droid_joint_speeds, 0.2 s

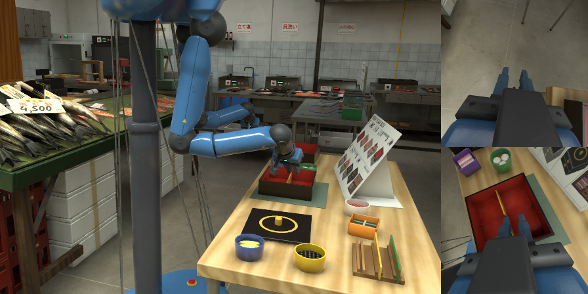R joints 15 -19 120 40 -80 -62, 417 -163 918, 48 52 -71, 73 -68 0, 20. L joints 30 0 98 -25 -60 35, 471 535 900, 36 62 -69, 87 -50 0, 27. Torso joints 741. Base. Camera -138 -1411 1345, 21 94 -25, 98 -21 2

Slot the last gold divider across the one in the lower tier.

[0.13, -0.14, 0.14, -0.22, 0.35, 0.47, 0.79, 0.00, 0.00, 0.00, 0.00, 0.00, 0.00, 0.72, 0.000, 0.000, 0.000, 0.00]
